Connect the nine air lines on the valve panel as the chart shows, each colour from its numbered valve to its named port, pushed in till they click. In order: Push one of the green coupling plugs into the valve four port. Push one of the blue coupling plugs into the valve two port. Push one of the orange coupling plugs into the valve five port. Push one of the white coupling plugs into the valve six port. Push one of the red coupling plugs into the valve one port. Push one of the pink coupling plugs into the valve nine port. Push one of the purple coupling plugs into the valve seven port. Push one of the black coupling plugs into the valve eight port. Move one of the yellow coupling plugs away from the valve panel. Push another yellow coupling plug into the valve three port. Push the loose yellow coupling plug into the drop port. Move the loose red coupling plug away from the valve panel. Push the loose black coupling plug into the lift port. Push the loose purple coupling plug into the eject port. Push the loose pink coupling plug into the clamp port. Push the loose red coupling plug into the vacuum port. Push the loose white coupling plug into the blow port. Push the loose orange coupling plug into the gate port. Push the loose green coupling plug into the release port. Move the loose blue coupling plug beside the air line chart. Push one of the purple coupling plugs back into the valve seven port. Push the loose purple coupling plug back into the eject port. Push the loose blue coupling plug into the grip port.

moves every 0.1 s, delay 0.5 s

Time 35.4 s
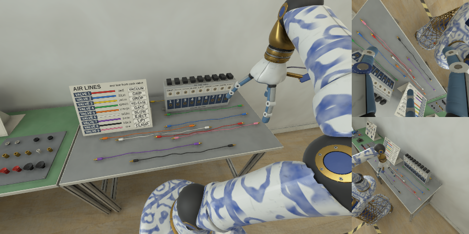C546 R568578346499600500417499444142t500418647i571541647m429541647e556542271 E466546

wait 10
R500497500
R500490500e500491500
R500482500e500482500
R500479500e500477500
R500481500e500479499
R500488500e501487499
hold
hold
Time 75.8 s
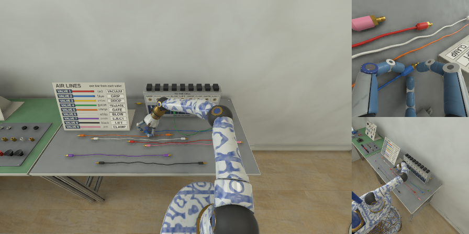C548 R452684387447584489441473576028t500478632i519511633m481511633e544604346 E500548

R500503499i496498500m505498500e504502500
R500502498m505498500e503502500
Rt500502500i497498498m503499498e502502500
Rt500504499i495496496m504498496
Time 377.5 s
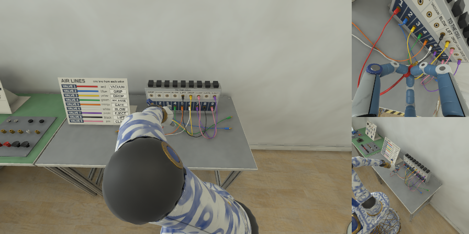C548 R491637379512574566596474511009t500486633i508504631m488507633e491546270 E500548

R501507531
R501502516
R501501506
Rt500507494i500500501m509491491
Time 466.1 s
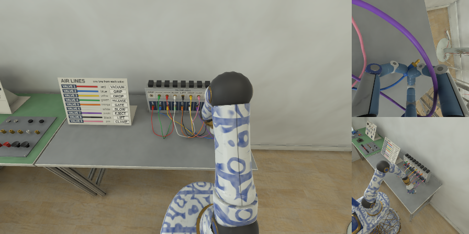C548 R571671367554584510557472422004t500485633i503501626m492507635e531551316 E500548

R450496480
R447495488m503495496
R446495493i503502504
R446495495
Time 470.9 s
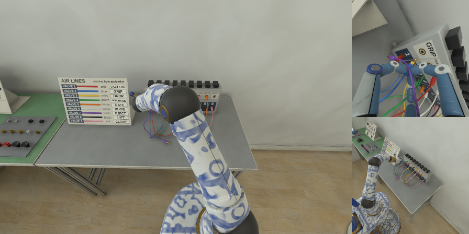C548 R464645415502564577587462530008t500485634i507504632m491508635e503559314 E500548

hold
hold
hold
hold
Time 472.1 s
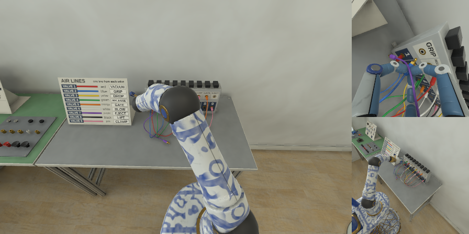C548 R464645415502564577587462530008t500485634i507504632m491508635e503559314 E500548

R482502470494489498500
R482502470494488497500
R481502471494487497500
R480503471494487497500
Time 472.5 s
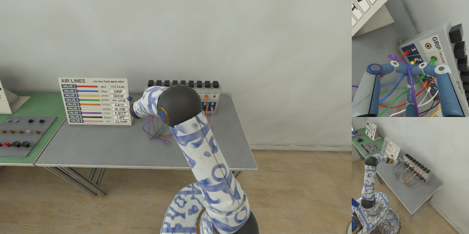C548 R463646404500564577586462532008t500485634i507504632m491508635e503554308 E500548

R479505474494486497500
R477508477494485497500
R474512484494484498500
R472516490494484499500
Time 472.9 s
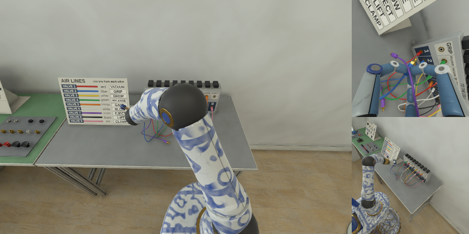C548 R456646391491570571579461547008t500485634i507504632m491508635e505550303 E500548

R471518494495483500500
R472519494495483500500
R472519495495483499500
R472520498496483499500
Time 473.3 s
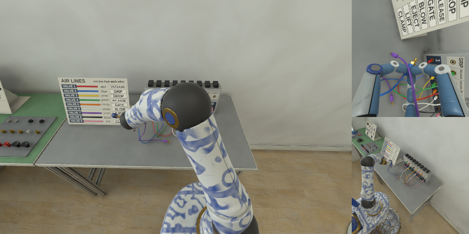C548 R446649379481576562566463565008t500485634i507504632m491508635e506548302 E500548

R474521503497485500500
R476523508497487501500
R479525514497488501500
R483527517498490501500
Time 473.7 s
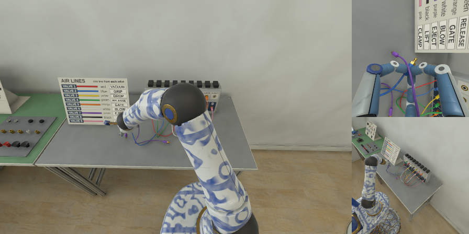C548 R434656375469580551548467581008t500485634i507504632m491508635e505554309 E500548

R487527514499493501500
R491527510500495501500
R495524505
R499518502
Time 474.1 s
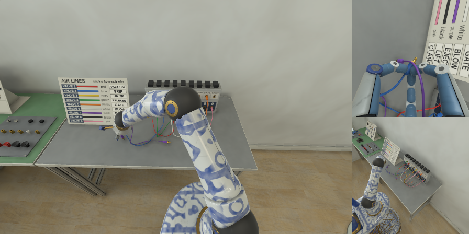C548 R422665376461583539528471591008t500485634i507504632m491508635e506565322 E500548

R501510500
R501504500
hold
hold
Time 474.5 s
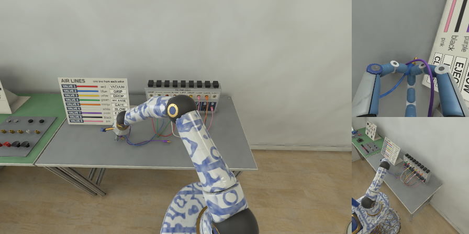C548 R416677381456584532518473595008t500485634i507504632m491508635e506581332 E500548

hold
hold
hold
hold
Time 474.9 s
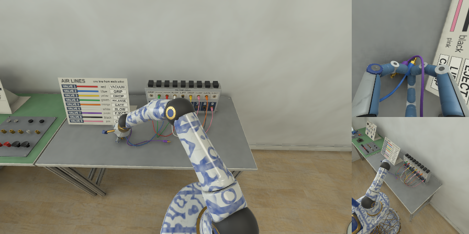C548 R416681381456584532517473595008t500486633i508505632m491508635e504583332 E500548

hold
hold
hold
hold
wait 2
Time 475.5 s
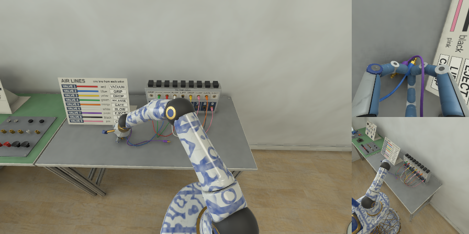C548 R416681381456584532517473595008t500486633i508505632m491508635e504583332 E500548

hold
hold
hold
hold
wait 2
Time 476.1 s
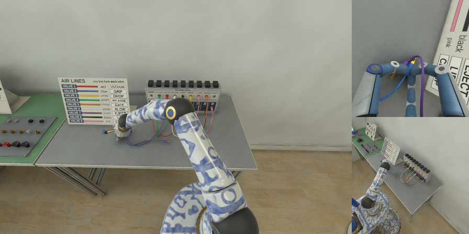C548 R416681381456584532517473595008t500486633i508505632m491508635e504583332 E500548

hold
hold
hold
hold
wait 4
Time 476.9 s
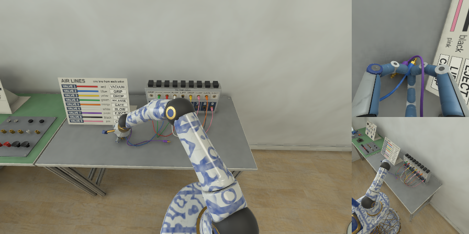C548 R416681381456584532517473595007t500486633i508505632m491508635e504583332 E500548

hold
R500500500
hold
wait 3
R500500500
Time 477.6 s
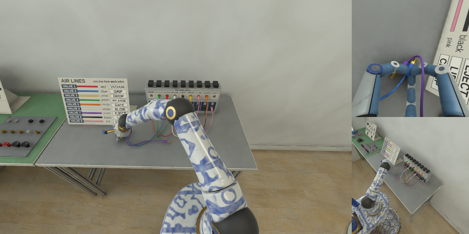C548 R416681381456584532517473595007t500486633i508505632m491508635e504583332 E500548

hold
hold
hold
Rt500501500i502501501m501496498
Rt500494504i510506506m493501503
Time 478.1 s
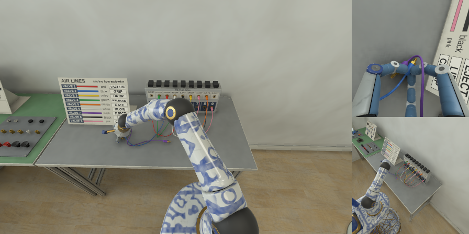C548 R416681381456584532517473595007t500486633i508505632m491508635e504583332 E500548

Rt500482508i522512510m480509507
Rt500475509i526514509m475512508
Rt500474508i519511506m479511506
Rt500475505i510506502m487507502
Rt500478504m494503501
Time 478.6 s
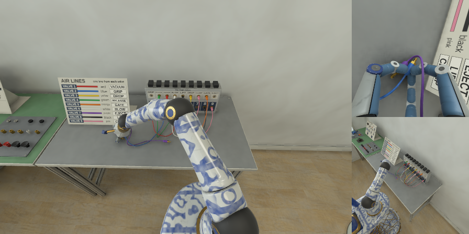C548 R416681381456584532517473595008t500486634i508505632m491508635e504583332 E500548

Rt500496500m496501501
hold
Rt500498501m496502501
Rt500497501m495502501
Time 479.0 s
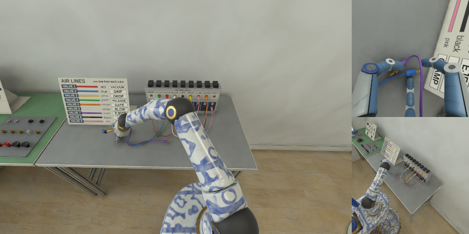C548 R415680381455583532517473595051t500473638i532518643m468518643e504583332 E500548

Rt500497502
Rt500498502
Rm494502502
hold
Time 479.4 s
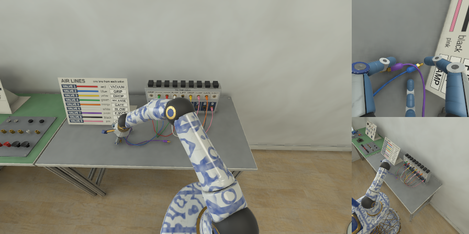C548 R416680381456584532517473595065t500459641i536521643m466520643e504583332 E500548

hold
Rm494501501
hold
R500501501m493501501
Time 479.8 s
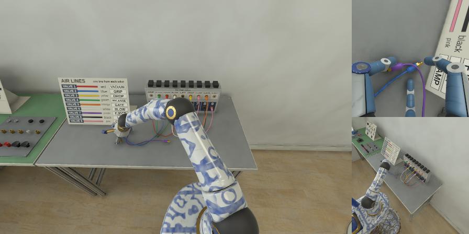C548 R416680381456584532517473595065t500459642i536521643m466521643e504583332 E500548

R502495500t500498501
R504488498
R506483496t500500501m497501501
R508482494t500501500m503500500
R509483494m505499499
R509483494
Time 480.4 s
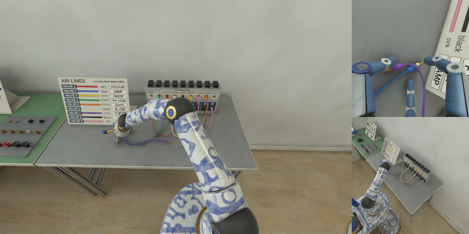C548 R416680381456584532517473595066t500459643i536521643m465521643e504583332 E500548

R509483493
R509484493
R509484494
R507487495
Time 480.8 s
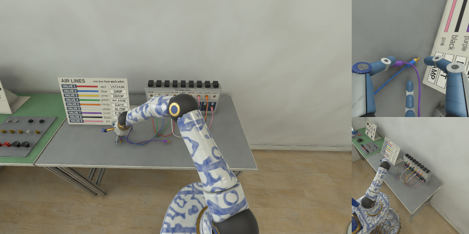C548 R418674379456584532517473595070t500458644i536521643m460522645e507577331 E500548

hold
hold
hold
hold
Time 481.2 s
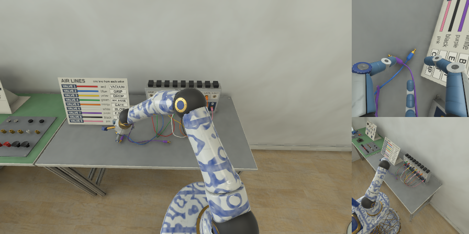C548 R422667377456584532518473595067t500458644i536521643m464521643e512571328 E500548

hold
hold
R500500499496507503500
R500499498492514506500
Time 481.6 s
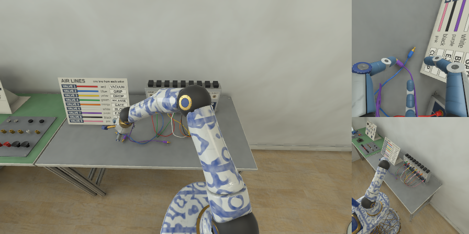C548 R424664375456584532517473595067t500458644i536521643m464521643e514568327 E500548

R500499497490519507500
R500500497489520508500
R501500498489521508500e492493491
R500500498489521508500
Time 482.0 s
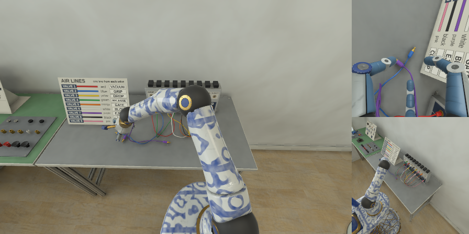C548 R424664375456584532518473595067t500458644i536521643m464521643e514568327 E500548

R500499497489521507500
R500499497489521508500
R501500497489521508500
R500500497489521508500
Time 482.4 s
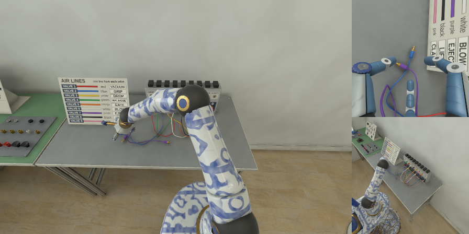C548 R424664374455584532546491588067t500458644i536521643m464521643e513566326 E500548

R500500498489521508500
R500500497488521508500
R500500497489521507500
R500500497489521507500
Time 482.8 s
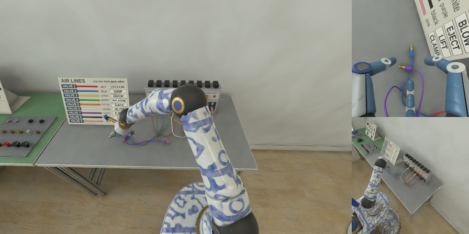C548 R424664373455583532571511570067t500458644i536521643m464521643e510564322 E500548

R500500497489520508500
R500499498489521508500
R501499498489521508500
R500500497489520508500
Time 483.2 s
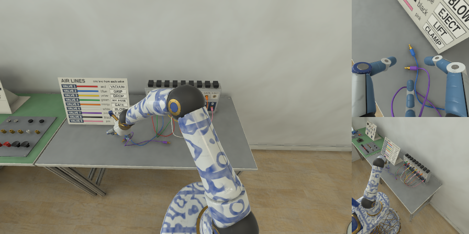C548 R424664372455584532586530542067t500458644i536521643m464521643e508562320 E500548

R500500498490518507500e500499499
R500500498493514505500
R500500499496508503500
Re502501502
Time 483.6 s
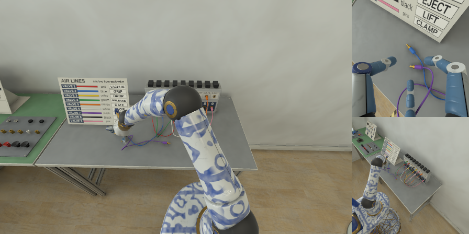C548 R424664371456584532589544509067t500458644i536521643m464521643e505561317 E500548

hold
hold
hold
hold
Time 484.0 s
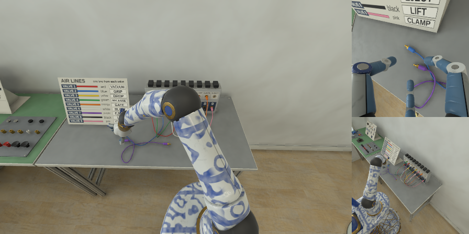C548 R424664370455583532584552483067t500458644i536521643m464521643e505560316 E500548

hold
R507492493497505496500t500505495i495497493m505497493
R515483485493510492500t500509491i490494489m510494489
R524475478490514488500t500512490i490494491m510494491e512483489
R531474476488518485500t500509494i491495495m509495495
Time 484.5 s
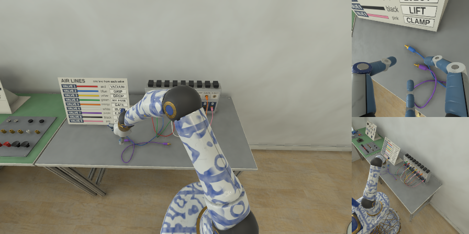C548 R424664371455583532583552482067t500458644i536521643m464521643e505560317 E500548

R538477476487520483500i492495499m508495499e511487491
R542482476487521481500i495497499m505497499e506491492
R545489481488521479500t500503500i496498500m504498500e499497495
R545495486490522478500t500505500e493502499
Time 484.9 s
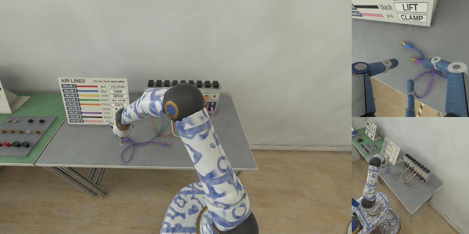C548 R428660367464588530585544471050t500466637i528516635m472516635e506557314 E500548

R544502493491522477500t500500499i497498499m504498499e488509505
R541507501493522476500t500501497i493496496m507496496e483517511
R538513510495522476500t500501500i499500500m501499500
R534519517496521476500t500505499i497498498m503498498
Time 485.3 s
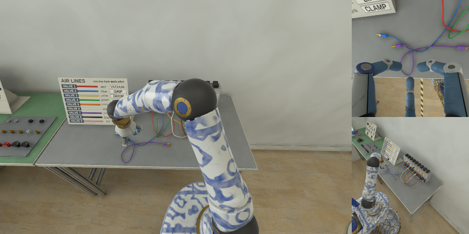C548 R445652356493598520579517442033t500473633i520511633m480511633e511551310 E500548

R529527525498519479500t500503501i504502502m496502502
R522532528499516482500
R514531522500510489500
R506526514
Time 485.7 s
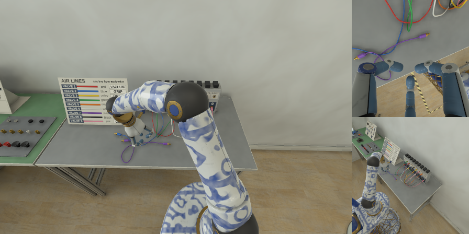C548 R463653354528596506558488419023t500476631i515509631m485509631e507554311 E500548

R502514507
hold
hold
R500500500
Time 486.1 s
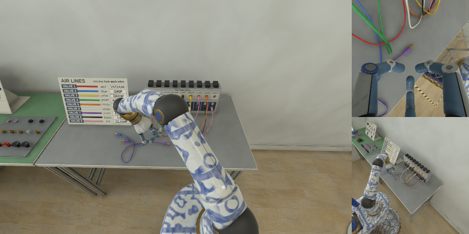C548 R475664364553585492530472409025t500479632i518510632m482510632e498571321 E500548

R500500499500499500500
R504496492500495500500
R509491484500490500500
R515492482500490500500
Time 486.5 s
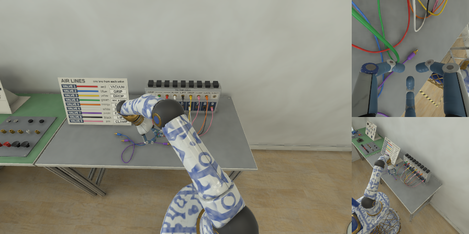C548 R476669366554584492529472408026t500479632i518510632m482510632e496578324 E500548

R520496486500492500500
R522504494500495500500
R522510500
R514517507
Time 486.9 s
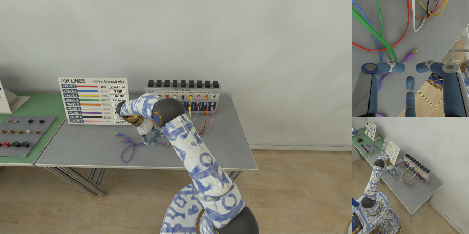C548 R477668364554584494533473410026t500479632i518510632m482510632e496576323 E500548

R505522511
R500525512
R500524510
R500521506
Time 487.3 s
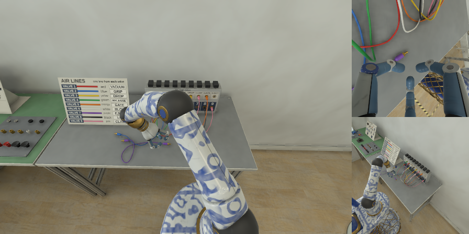C548 R485668360555584501542473414026t500479632i518510632m482510632e501566320 E500548

R500517502
R500510500
hold
R500500500
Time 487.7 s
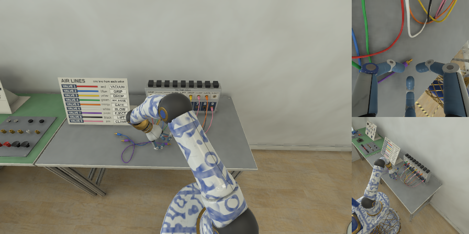C548 R487677364555584500542472414026t500479632i518510632m482510632e501572324 E500548

hold
hold
R500500500
R500501500
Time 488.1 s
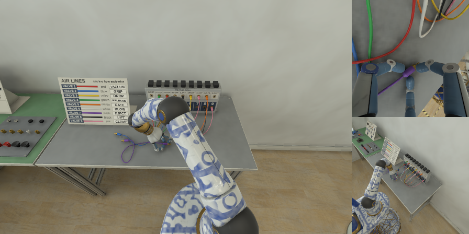C548 R487683365555584500542473414026t500479632i518510632m482510632e499577326 E500548

hold
hold
Rt500503500i498499500m502499500
R501501500t500505500i496498500m504498500
R501502499500501500500
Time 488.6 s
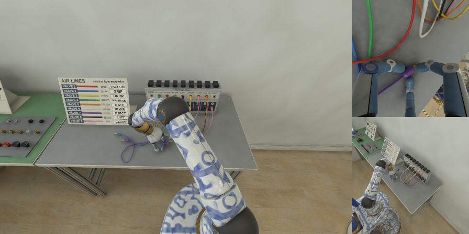C548 R487683365555584500542473414026t500479632i518510632m482510632e499577326 E500548

Rt500504500i496498500m504497500
Rt500503500i496498500m504497500
Rt500504500i496498500m504497500
Rt500499500i499499499m501499499
Rt500502499i496497498m505497497
Rt500503498i495497497m506496496
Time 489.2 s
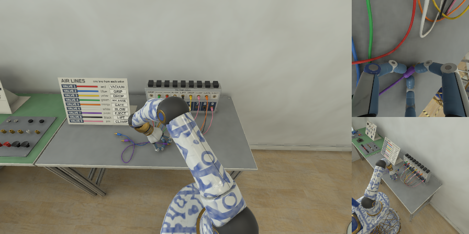C548 R487684365555584500542473413019t500483632i516509633m485509633e499577326 E500548

hold
R501499500
R502490497t500504498i496497498m506496496
R506479493i496497498m507496496
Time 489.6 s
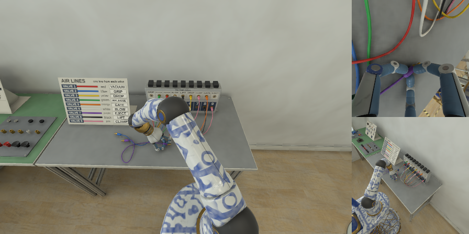C548 R487684365555584500541473413014t500485633i513508633m487508633e499577326 E500548

R518476490t500505497i496498498m507495495e512473488
R530480489t500506496i495498497m508494494
R539487489i495498497m509494493
R543493489t500507496i495497498m510493493
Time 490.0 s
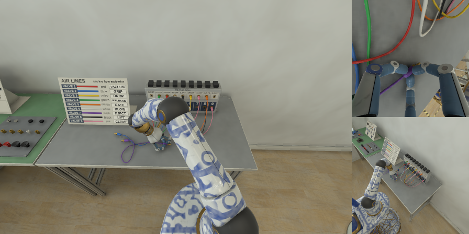C548 R488684365555584500541473413012t500486632i510506631m487508633e499577326 E500548

R544496490i496497498m510493492
R544495491t500508495i496498498m511493491
R543495491m512492490
R543496490i497499500m511492492
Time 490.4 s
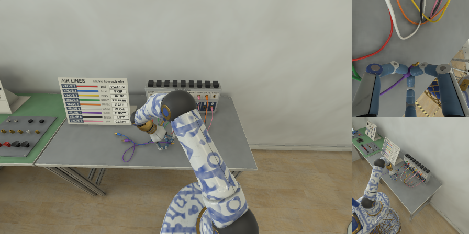C548 R494675361554584500542473413009t500486632i508504629m488508633e504567322 E500548

R544496490t500506496i500500502m508493493
R544495491500499500500t500505496i501501503
R544496492i502501503m507494494
R543497494500498500500
